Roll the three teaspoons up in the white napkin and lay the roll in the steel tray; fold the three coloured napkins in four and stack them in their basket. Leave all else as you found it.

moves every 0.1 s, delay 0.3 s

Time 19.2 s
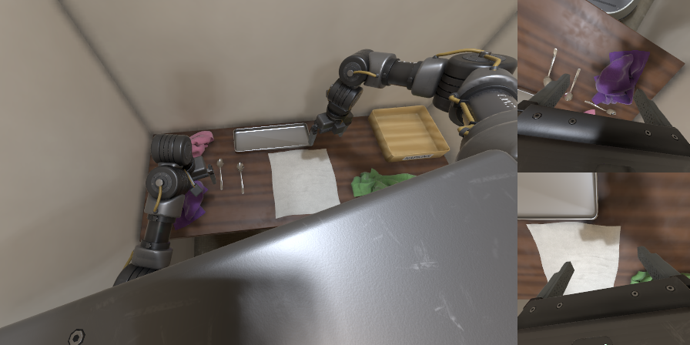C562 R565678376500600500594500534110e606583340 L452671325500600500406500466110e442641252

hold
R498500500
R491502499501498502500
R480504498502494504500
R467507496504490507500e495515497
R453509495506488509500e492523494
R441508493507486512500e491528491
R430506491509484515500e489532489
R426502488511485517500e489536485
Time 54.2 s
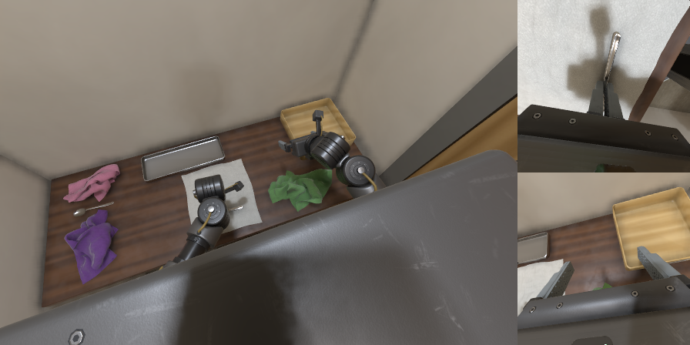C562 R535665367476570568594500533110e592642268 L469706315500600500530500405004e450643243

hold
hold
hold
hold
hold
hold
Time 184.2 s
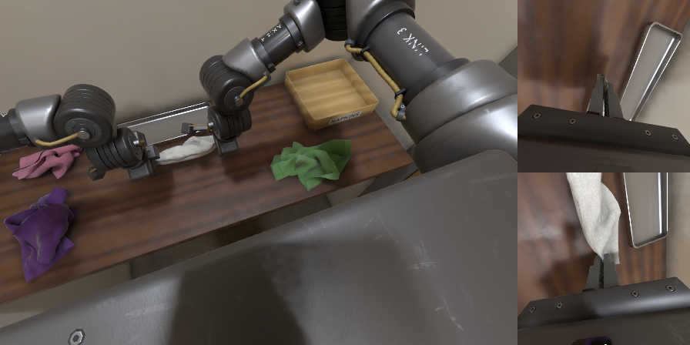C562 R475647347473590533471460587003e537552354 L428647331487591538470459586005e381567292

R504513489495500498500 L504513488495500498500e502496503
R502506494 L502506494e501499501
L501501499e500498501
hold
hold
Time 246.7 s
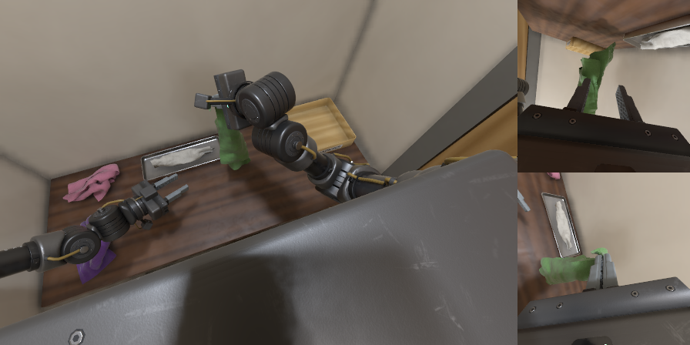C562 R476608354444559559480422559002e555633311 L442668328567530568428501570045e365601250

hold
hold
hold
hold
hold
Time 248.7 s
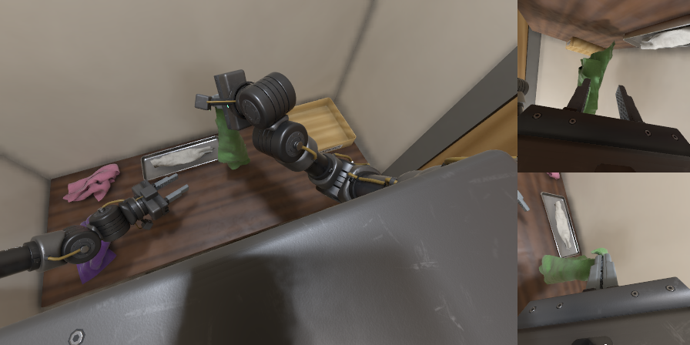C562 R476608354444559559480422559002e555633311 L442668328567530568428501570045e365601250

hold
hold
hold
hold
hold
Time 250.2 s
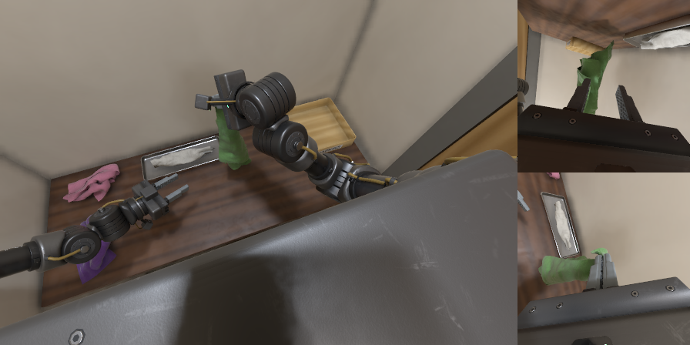C562 R476608354444559559480422559002e555633311 L442668328567530568428501570045e365601250

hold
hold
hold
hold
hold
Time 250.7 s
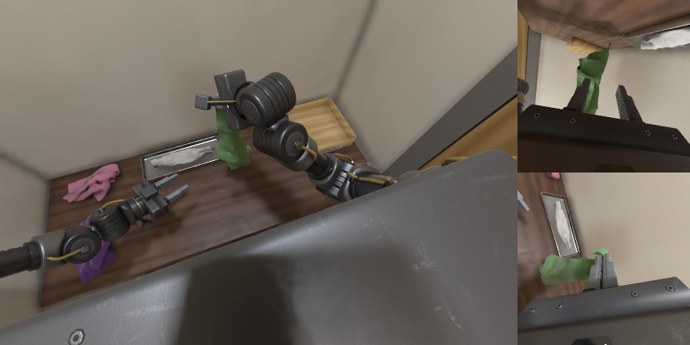C562 R476608354444559559480422559002e555633311 L442668328567530568428501570045e365601250

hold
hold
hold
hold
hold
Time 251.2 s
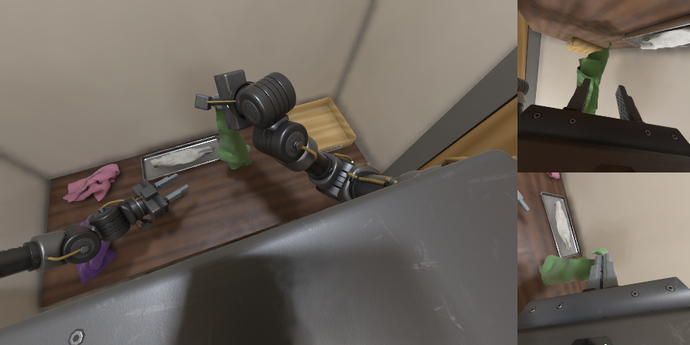C562 R476608354444559559480422559002e555633311 L442668328567530568428501570045e365601250

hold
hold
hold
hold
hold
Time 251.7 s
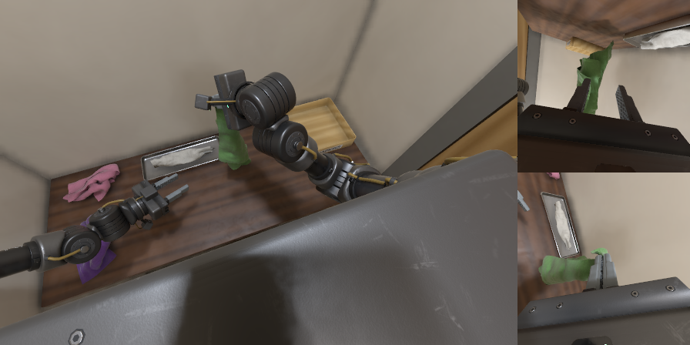C562 R476608354444559559480422559002e555633311 L442668328567530568428501570045e365601250

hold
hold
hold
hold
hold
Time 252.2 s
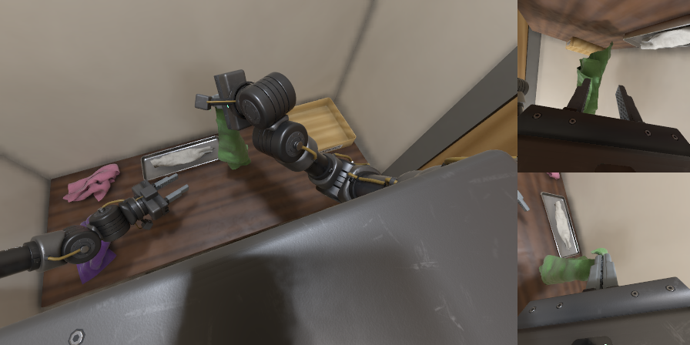C562 R476608354444559559480422559002e555633311 L442668328567530568428501570045e365601250

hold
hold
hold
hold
L504499503501503500495
L509497507501507500500
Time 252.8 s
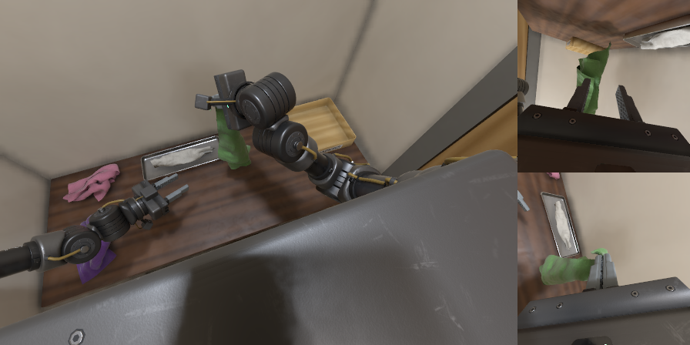C562 R476608354444559559480422559002e555633311 L442668328567530568428501570045e365601250

L514495512501512499500
L517494515500516499500
L519494517500518499500
L520494517501518499500e516491534
L520494516501517499500e519493534
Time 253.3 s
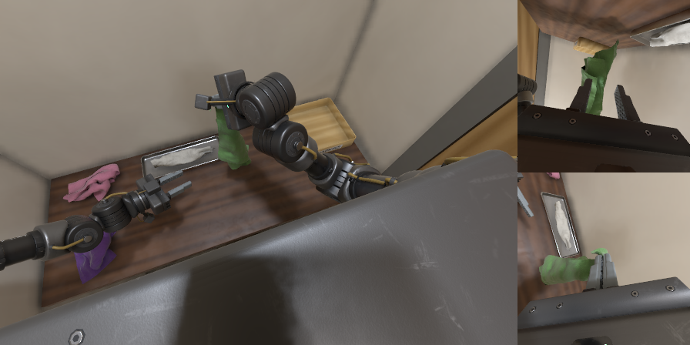C562 R476608354444559559480422559002e555633311 L447666332577528558440500580040e367600258

L519494515501517499500
L518494515501517499500
L518494515501517499500
L515495512500514500500
L511496509500510500500
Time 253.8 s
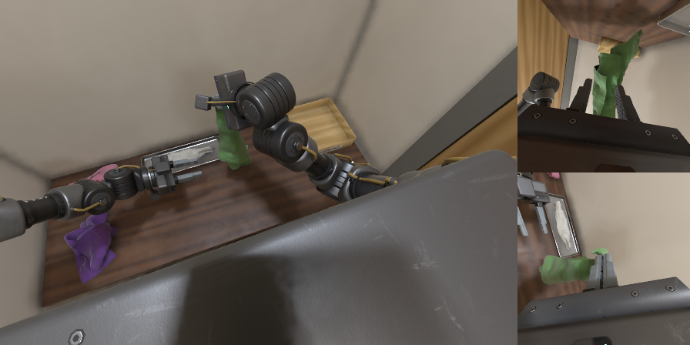C562 R476608354444559559480422559002e555633311 L457663341591525532467500594040e377597274

L505498505500505500500
hold
hold
hold
L500500500
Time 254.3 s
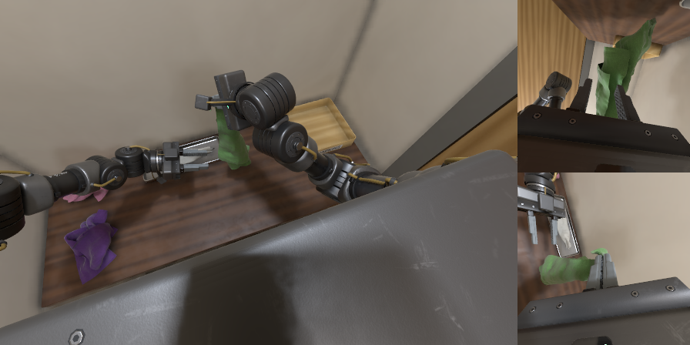C562 R476608354444559559480422559002e554633311 L462662345595525517482500598040e385597282

hold
hold
hold
hold
hold
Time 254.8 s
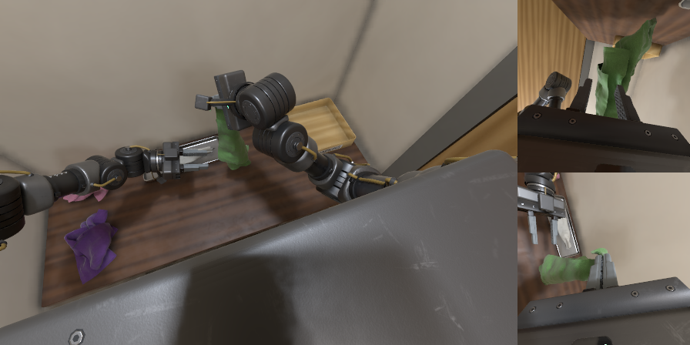C562 R476608354444559559480422559002e554633311 L462662345595525518482500598040e385597282

hold
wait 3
L504501500500500500495
L509502501
L515503503
L519503504
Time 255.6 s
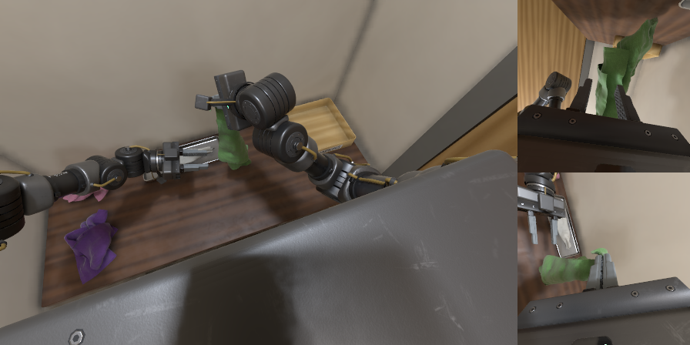C562 R476608354444559559480422559002e555633311 L462662345595525518482500598040e385597282

L521503504
L521503504
L517503504
L512503502
L506501501
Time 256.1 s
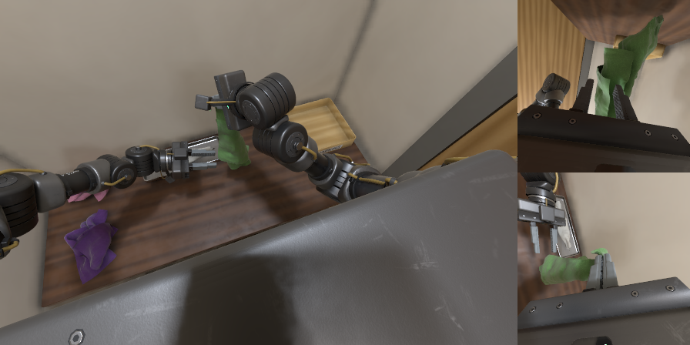C562 R476608354444559559480422559002e555633311 L470663346595525518482500598035e391599285

hold
hold
hold
L500500500500500500493
hold
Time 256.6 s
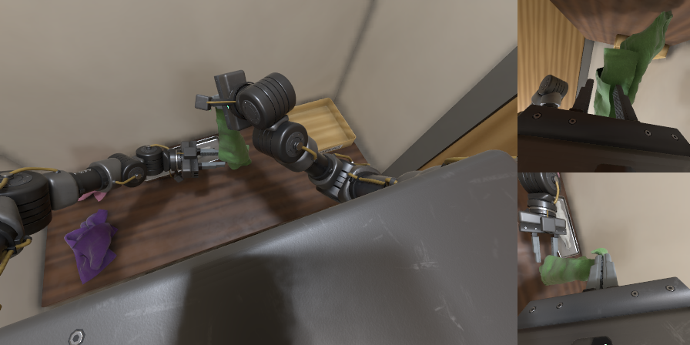C562 R476608354444559559480422559002e555633311 L475664347595525518482500598035e393600286

hold
hold
L500500500500500500493
hold
L500500499500500500493
hold
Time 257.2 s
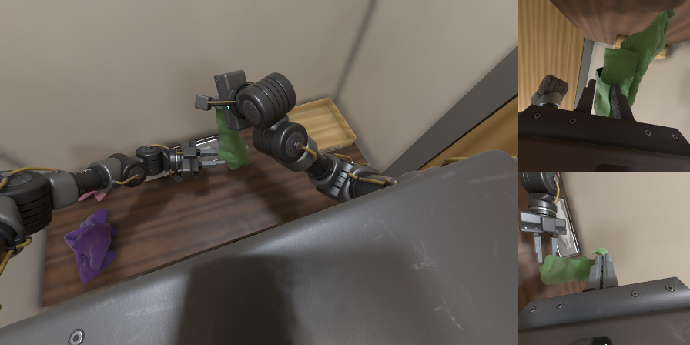C562 R476608354444559559480422559002e555633311 L475664347595525518482500598021e393600286

L500500500500500500495
hold
L500500500500500500497
hold
L500500500500500500497
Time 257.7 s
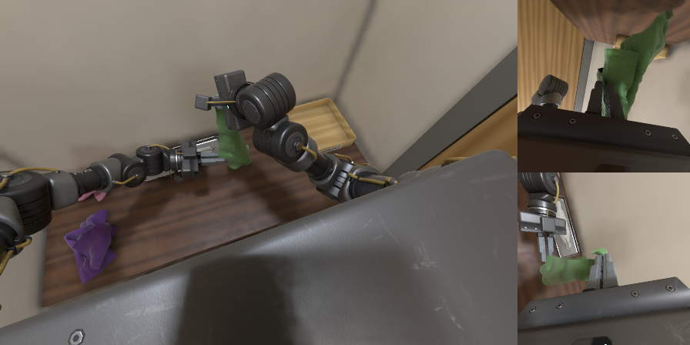C562 R476608354444559559480422559002e555633311 L475664347595525518482500598008e393600286

hold
hold
L500500499500500500504
hold
hold
hold
